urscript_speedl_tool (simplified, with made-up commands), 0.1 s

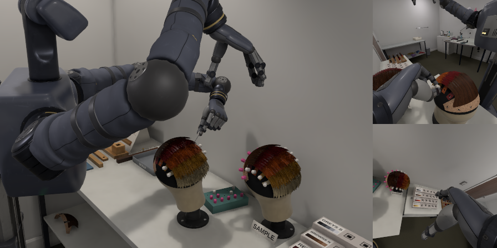R 115 231 896, 0 100 0, 98 0 21, 96, tips 15 -12 123, 21 106 124, 4 106 125, -13 107 122, -28 104 102. L 66 513 1269, -50 79 -36, -29 24 92, 0, tips 15 -37 124, 16 -58 126, 7 -45 63, -10 -43 56, -22 -42 51. Base. Camera 849, 1 36 93, 100 -3 0

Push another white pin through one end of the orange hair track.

right: speedl(in_tool([0.000, 0.000, 0.000, 0.00, 0.00, 0.00]), a=5)
right: rq_move(0)
right: set_thumb([0.000, 0.000, 0.000])
right: set_index([0.000, 0.000, 0.000])
right: set_middle([0.000, 0.000, 0.000])
right: set_ring([0.000, 0.000, 0.000])
right: set_little([0.000, 0.000, 0.000])
left: speedl(in_tool([-0.003, 0.006, 0.020, 0.00, 0.00, 0.00]), a=5)
left: rq_move(255)
left: set_thumb([0.000, 0.000, 0.000])
left: set_index([0.000, 0.000, 0.000])
left: set_middle([0.000, 0.000, 0.000])
left: set_ring([0.000, 0.000, 0.000])
left: set_little([0.000, 0.000, 0.000])
set_base([0.000, 0.000, 0.00])
